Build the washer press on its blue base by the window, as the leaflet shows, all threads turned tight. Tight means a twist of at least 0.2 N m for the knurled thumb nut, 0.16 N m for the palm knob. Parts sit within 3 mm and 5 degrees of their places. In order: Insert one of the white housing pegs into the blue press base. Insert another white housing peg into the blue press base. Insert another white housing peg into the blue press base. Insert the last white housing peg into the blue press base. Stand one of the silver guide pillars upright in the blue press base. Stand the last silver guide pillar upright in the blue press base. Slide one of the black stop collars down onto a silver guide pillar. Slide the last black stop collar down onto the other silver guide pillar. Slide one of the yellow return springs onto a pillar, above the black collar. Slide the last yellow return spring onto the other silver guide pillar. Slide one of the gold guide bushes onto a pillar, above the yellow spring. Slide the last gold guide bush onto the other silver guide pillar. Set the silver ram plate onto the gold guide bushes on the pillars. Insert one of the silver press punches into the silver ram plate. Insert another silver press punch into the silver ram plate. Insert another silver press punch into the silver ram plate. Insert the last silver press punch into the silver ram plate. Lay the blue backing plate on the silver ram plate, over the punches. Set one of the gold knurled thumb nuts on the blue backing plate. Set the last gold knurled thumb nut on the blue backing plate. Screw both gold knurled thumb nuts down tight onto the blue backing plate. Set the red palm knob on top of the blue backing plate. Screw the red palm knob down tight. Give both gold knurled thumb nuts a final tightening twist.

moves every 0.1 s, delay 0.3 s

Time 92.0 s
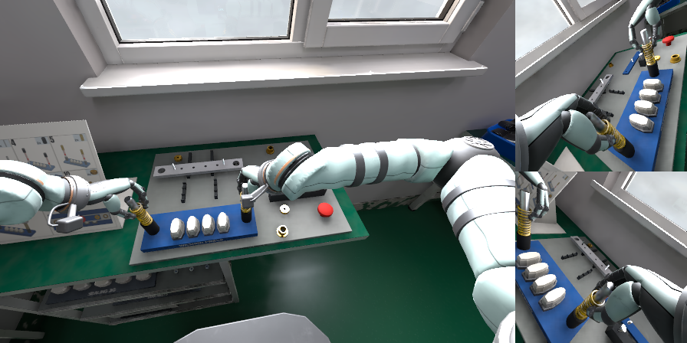C548 R495601321481598491459500591018t512523604i521554605m505553605e588560310 L434602310519598493464500407018t512477604i521448606m505446605e367548238 E491541

Rt501511497i499494498m500496498 L501498499t501490498i498507498m500505498
R501498499t500504499i499498499m500499499 Lt500496499i499502499m500502499
R501497499t500499500i500501500m500501500 L501497499t500501500i500499500m500499500
R501496499t500499500i500501500m500501500 L501496499t500501500i501499500m500498500
R501491499t500498500i500502500m500502500 L501491499t500501500i500498500m500498500
R500485499t500498500i500503500m500502500 L501484499t500502500i500498500m500498500
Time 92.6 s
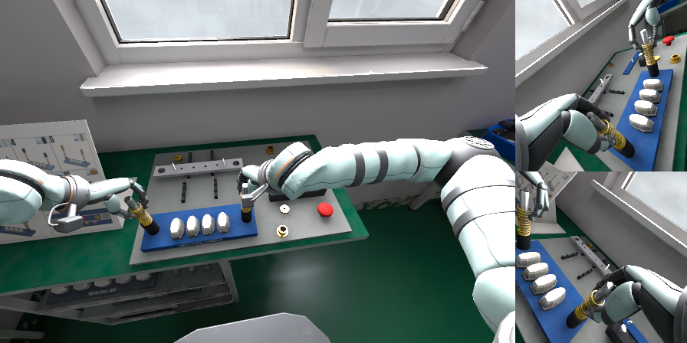C548 R495601321481598491459500591019t512522604i521554605m506553605e588560310 L434602310519598493465500407019t512478605i520447606m505446605e367547238 E491541

R500475499t500495500i500506500m500507500 L501475499t500505500i500493500m500495500
R501468500t501491500i500510500m500511500 L502468499t501509500i500488500m500490500
R503468506500500499500t501494500 L507466499500499500500t501507500i500490500
R505473515501500498500 L516468499500497501500t501504500
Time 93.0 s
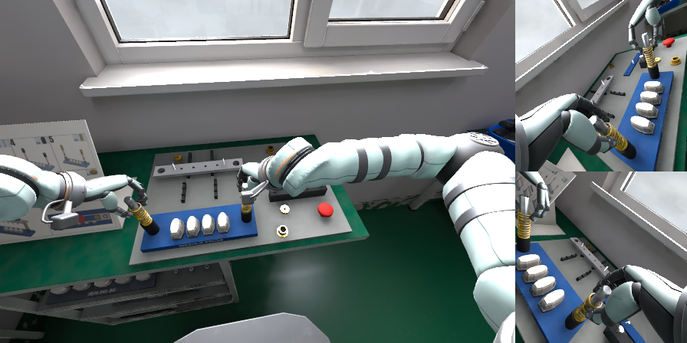C548 R495598320481598491459500591024t512520604i520557605m506556605e588558310 L434598310519598493464500407023t512480605i521445606m505444605e367545237 E491541

R509486532501501498500t500499500 L533472500500495502500i499499500m501498500
R513500547501501497500 L549477500501493502500
R516511555502501496500 L558482501501492503500
R517517557503501496500 L562487501501492503500
